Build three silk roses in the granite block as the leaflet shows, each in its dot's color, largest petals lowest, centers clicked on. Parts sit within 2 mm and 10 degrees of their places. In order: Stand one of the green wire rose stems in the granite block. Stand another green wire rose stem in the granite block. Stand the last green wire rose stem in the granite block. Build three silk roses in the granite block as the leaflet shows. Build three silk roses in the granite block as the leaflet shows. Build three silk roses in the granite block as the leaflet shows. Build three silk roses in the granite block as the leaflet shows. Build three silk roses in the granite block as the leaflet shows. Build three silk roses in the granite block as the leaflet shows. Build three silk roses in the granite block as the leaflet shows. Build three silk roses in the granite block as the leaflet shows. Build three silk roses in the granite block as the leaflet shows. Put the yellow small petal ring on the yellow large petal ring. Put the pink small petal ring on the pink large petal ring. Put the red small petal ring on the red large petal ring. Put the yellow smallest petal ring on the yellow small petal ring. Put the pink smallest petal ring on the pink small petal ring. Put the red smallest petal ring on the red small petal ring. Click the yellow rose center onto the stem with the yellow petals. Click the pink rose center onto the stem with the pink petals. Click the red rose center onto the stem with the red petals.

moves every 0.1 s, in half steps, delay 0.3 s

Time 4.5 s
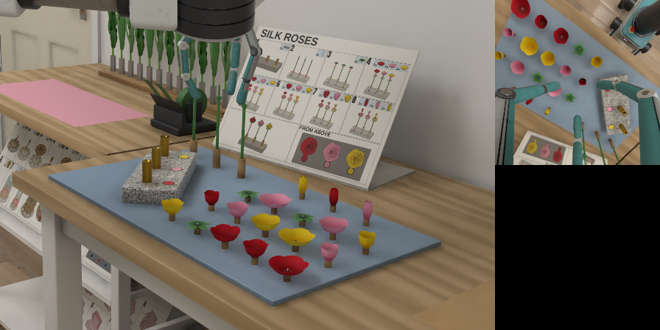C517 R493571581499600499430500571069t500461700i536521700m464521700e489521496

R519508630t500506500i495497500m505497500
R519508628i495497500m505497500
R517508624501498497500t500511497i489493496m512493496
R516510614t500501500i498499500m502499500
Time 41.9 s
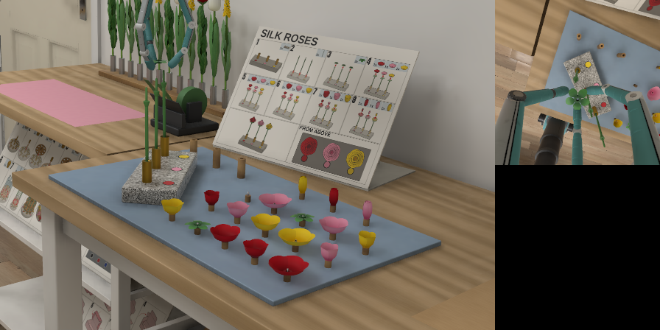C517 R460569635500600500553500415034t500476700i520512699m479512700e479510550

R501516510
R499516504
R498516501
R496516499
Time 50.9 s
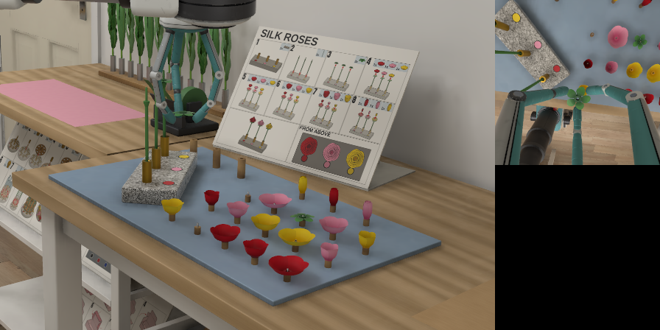C517 R475580583500600500533500405034t500476700i521512699m479512699e489518494

R428472598500494500500
R433494594500496500500
R451504580
R469508562
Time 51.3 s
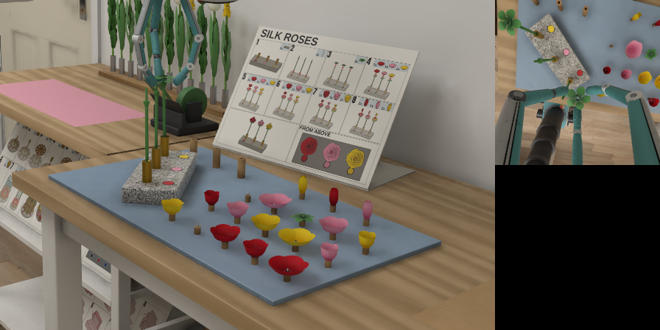C517 R464569599500600500538500407034t500476700i521512699m479512699e489512513

R486504536
hold
hold
hold
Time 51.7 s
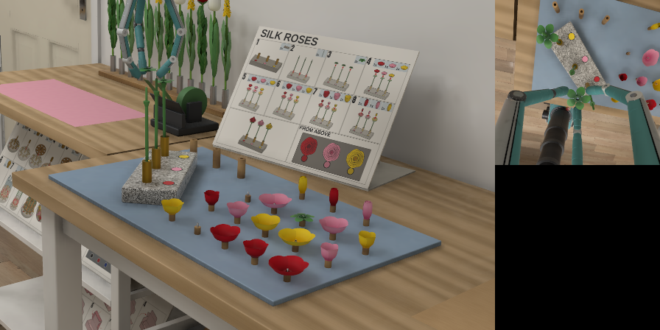C517 R456570612500600499539499408034t500476700i521512699m479512699e486511530

R501498510
R507498523
R512498532
R515500535
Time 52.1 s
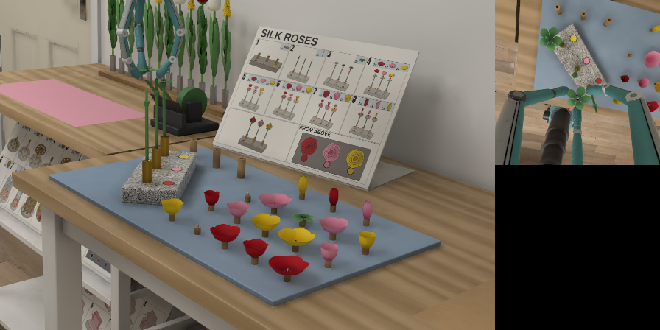C517 R456570613500600500539500408034t500476700i521512699m479512699e486512531

R511506530
R507512523
R502516514
R500516506
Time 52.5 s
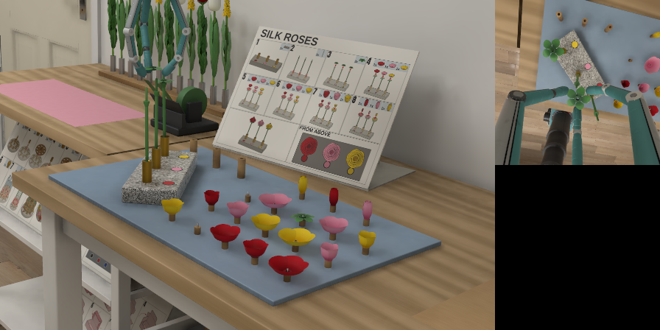C517 R459570618500600499539500408034t500476700i521512699m479512699e485512535

R498516501e501504497
R497516499
R497516499
R496514501
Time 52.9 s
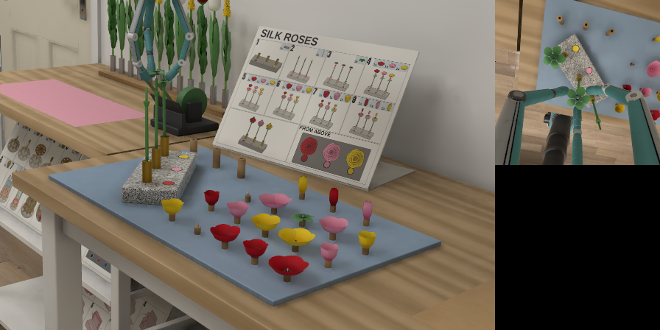C517 R460573621500600500539500408034t500476700i521512699m479512699e484513537

R496510501
hold
hold
hold
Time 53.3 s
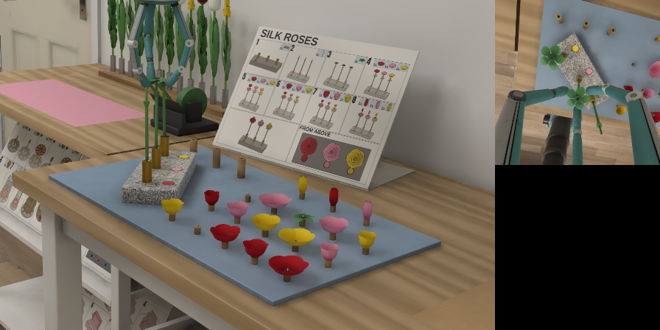C517 R460576621500600500539500408034t500476700i521512699m479512699e485513536

R497506499
R497514499
R497522499
R497520499t500497500i503502500m498502500
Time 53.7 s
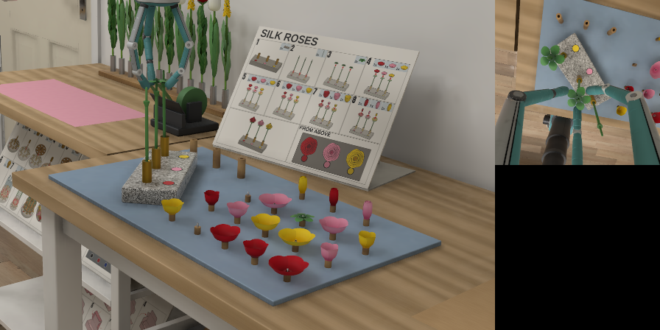C517 R460576621500600500539500408034t500476700i521512699m479512699e485514536

R498514501t500492500i507504500m493504500
Rm494504500
hold
hold
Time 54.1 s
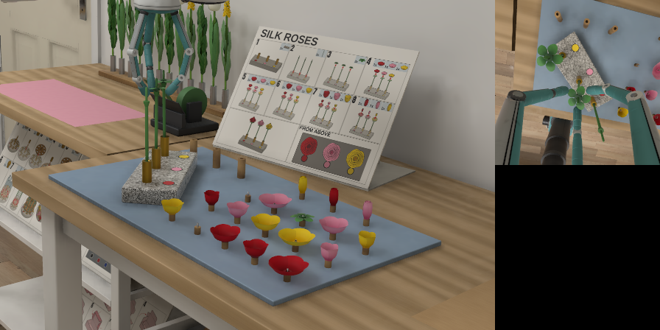C517 R460580620500600500539500408038t500475700i522513699m478513699e485515536

R496498499
hold
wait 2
R498480501
R498458501
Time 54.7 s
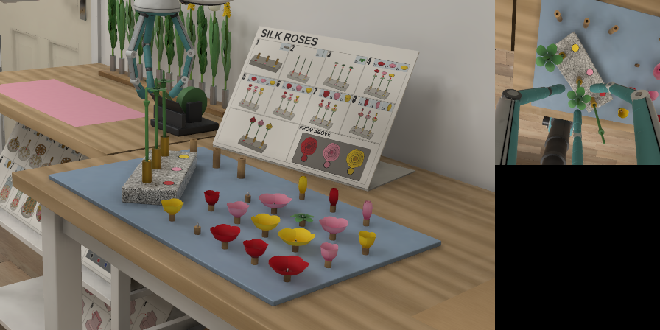C517 R460580620500600500539500408050t500469700i527516699m473516699e485516536

R505434494
R514424485500498500500
R544428466500492500500
R571446447500486500500
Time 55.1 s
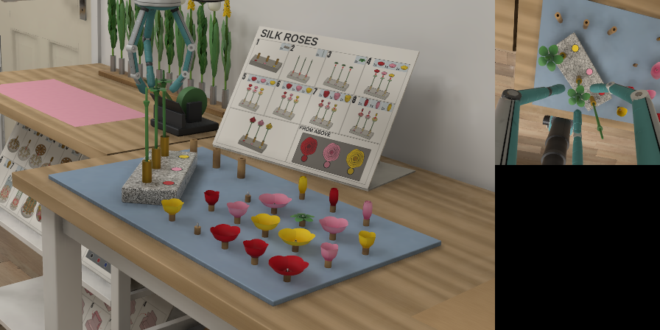C517 R460577620500600500539500408050t500469700i527516699m473516699e485515536

R594474431500478500500
R602502423500470500500
R604526422500462500500
R600542423500458500500
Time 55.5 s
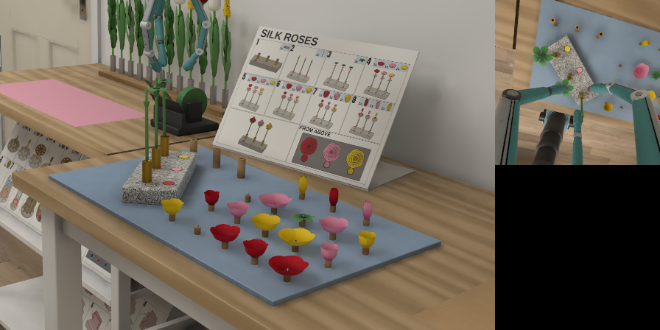C517 R469566614500600500544500410050t500469700i527516699m473516699e486510530

R597552428499456498500
R593558429499454498500
R590564432499454498500e502524430
R588568433499454498500
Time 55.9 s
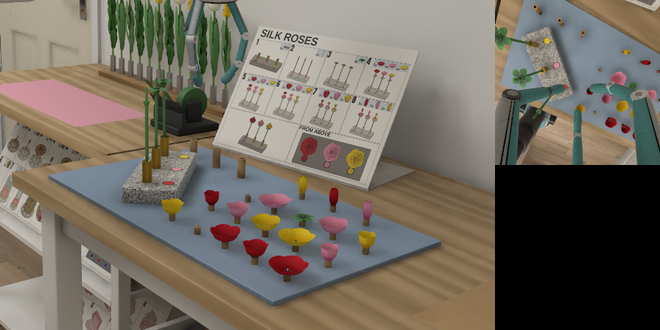C517 R487571601499600500562501422050t500469700i527516699m473516699e489513515

R586574434499454498500
R586578434500456500500
R587582436500460500500
R585584436500464500500
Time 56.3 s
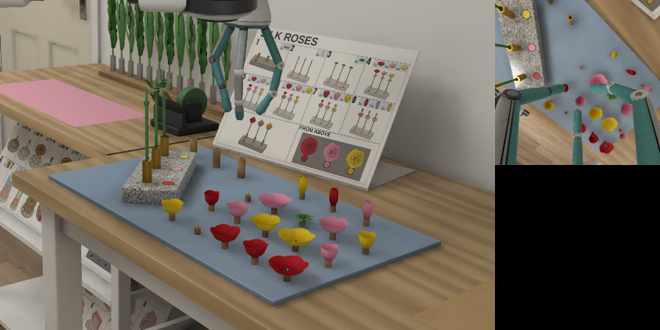C517 R503582589500600500581500441050t500469700i527516699m473516699e490517503

R580584440499472498500
R573580444499482498500
R557566455
R541550469501496497500
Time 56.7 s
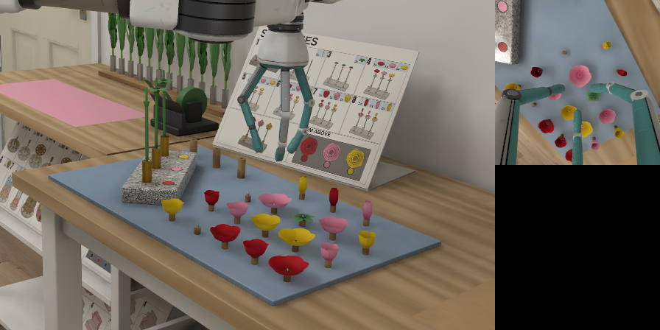C517 R518597578499600500592501462050t500469700i527516699m473516699e489522495

R520528483
hold
hold
hold
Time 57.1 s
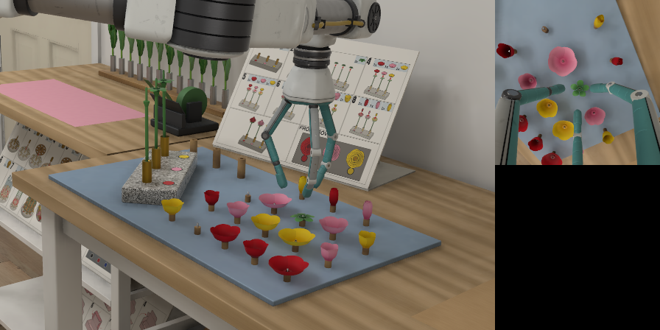C517 R528608571499600500595500467050t500469700i527516699m473516699e488527491

R496506501
R496518501
R496532501
R498542501
R498546501
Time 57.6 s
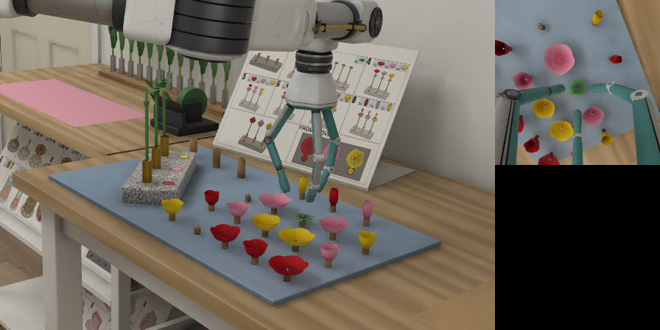C517 R529609570500600500595500467050t500469700i527516699m473516699e488528491

R498546501
R496540499
R496530499
R496516499
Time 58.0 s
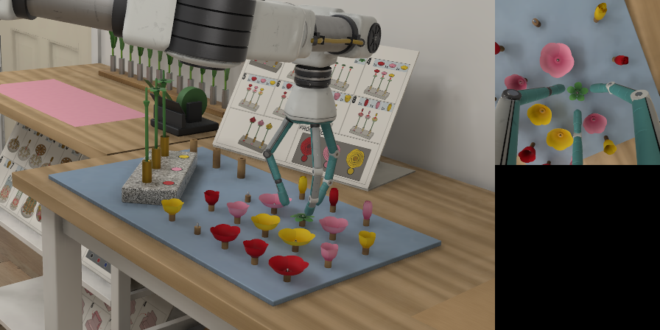C517 R529616570500600500595500467050t500469700i527516699m473516699e488530492

hold
hold
Rt500503500i498499500m502499500
Rt500505500i496498500m504498500
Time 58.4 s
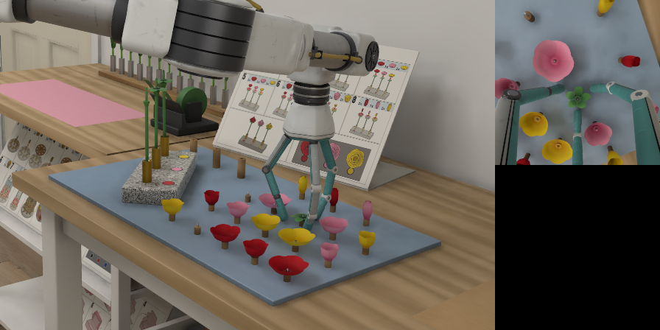C517 R529622570500600500595500468050t500469700i527516699m473516699e488533492

Rt500505500
Rt500505500i496498500m504498500
Ri496498500m504498500
Ri499499500m501499500
Rt500502500i499499500m501499500
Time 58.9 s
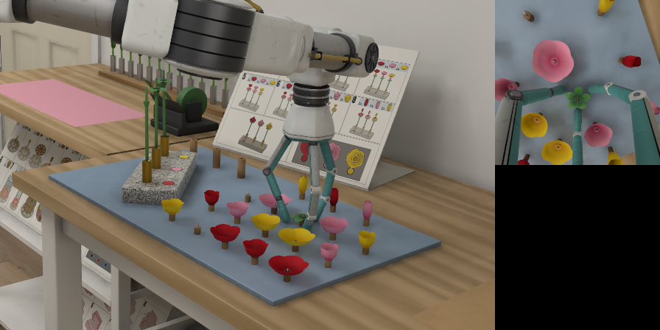C517 R529622570500600500595500468042t500473700i524514699m476514699e488533492

Rm501499500
Rt500499500i499500500
Rt500499500
hold
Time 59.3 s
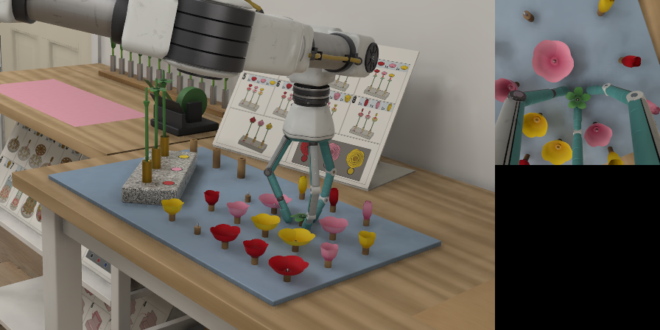C517 R529622570500600500595500468035t500477700i521512699m479512699e488533492

hold
R498488501
R496476501
R488454502
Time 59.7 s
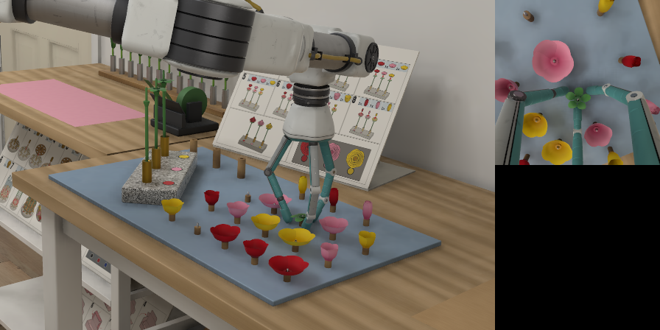C517 R529622570500600500595500467034t500476700i521512699m480512699e488533492

R474436504
R452418508
R431406515e502462485
R414404518
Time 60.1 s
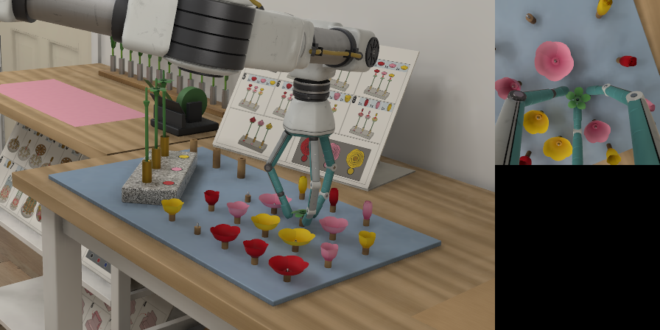C517 R529620571500600500595500467034t500476700i521512699m480512699e488532492

R403406519
R396412522
R394416522
R391420525
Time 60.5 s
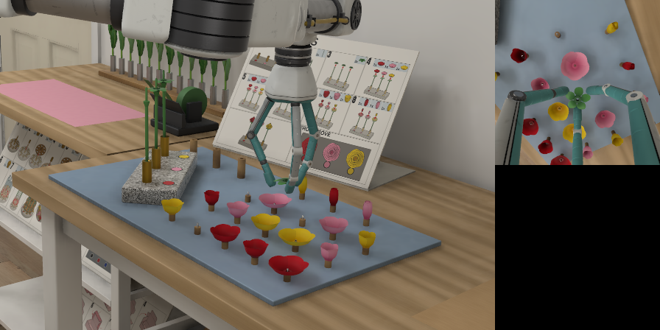C517 R519605573501600501595500467034t500476700i521512699m480512699e488526488

R389424526
R387426527
R385428529
R386432531
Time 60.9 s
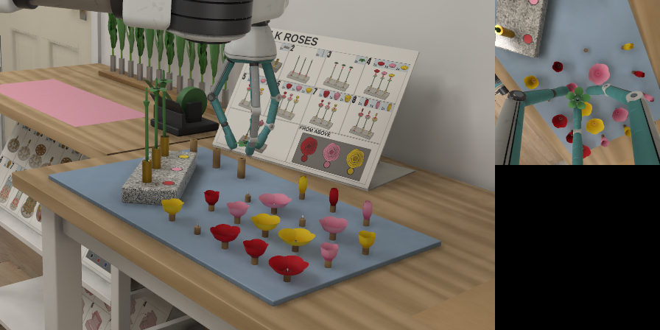C517 R501590577501600501595499467034t500476700i521512699m480512699e488521488

R385436535e505474551
R388444539e504472560
R393454541e502472562
R414468539e501486558
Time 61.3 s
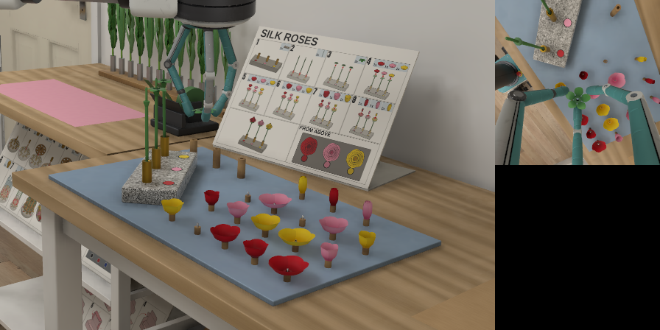C517 R482578581501600501595499467034t500476700i521512699m480512699e489517494

R437482532e500492546
R464492519
hold
R492498502
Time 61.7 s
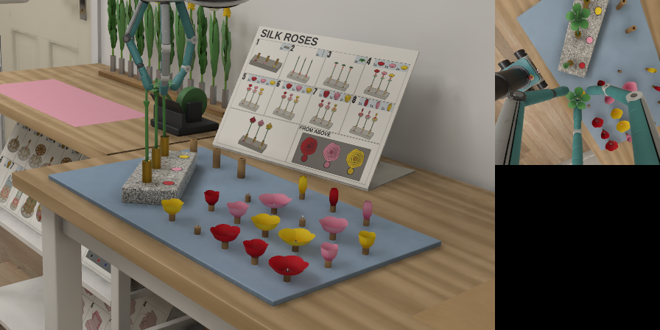C517 R465570588501600500595499467034t500476700i521512699m480512699e490512505

hold
hold
hold
R495498510
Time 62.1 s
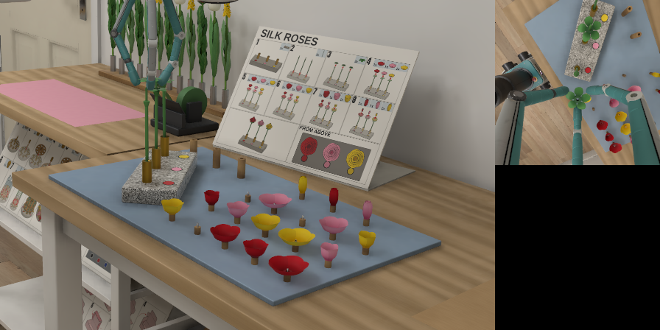C517 R460570591500600500595500467034t500476700i521512699m480512699e489512509

R492498521
R489498531
R486498536
R488502535
R489506533
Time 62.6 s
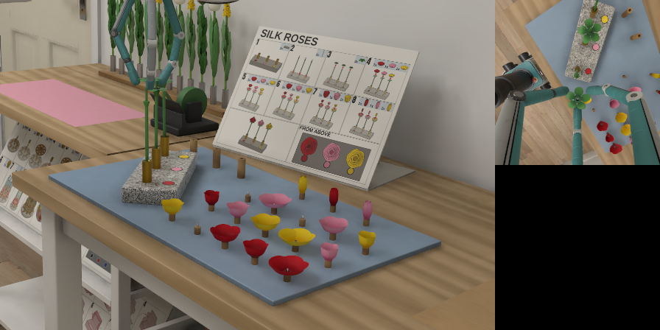C517 R460570592500600500595500467034t500476700i521512699m480512699e489512510

R492510521
R493512511500500500500
R495514504
R498516501
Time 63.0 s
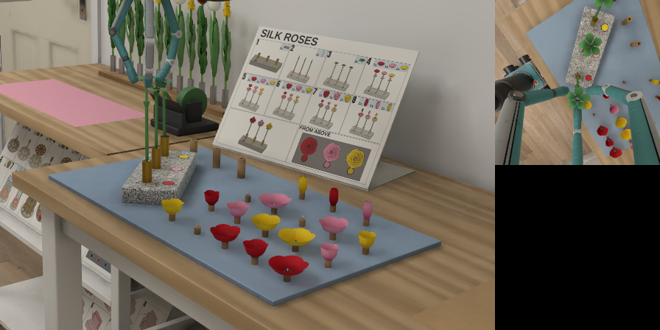C517 R458570598500600500595500467034t500476700i521512699m480512699e489512516

R498516501
R497516499
R496514499
R496512499
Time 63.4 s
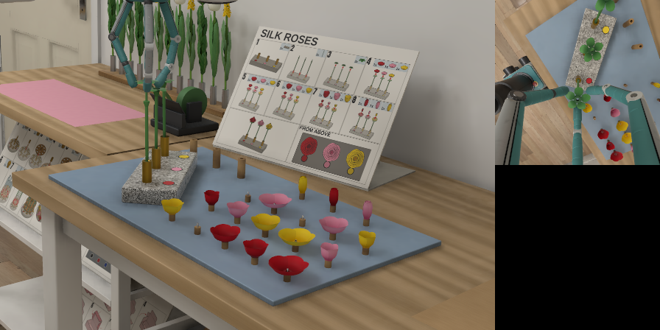C517 R458573599500600500595500467034t500476700i521512699m480512699e489513518

R496508501
hold
R498500501
hold
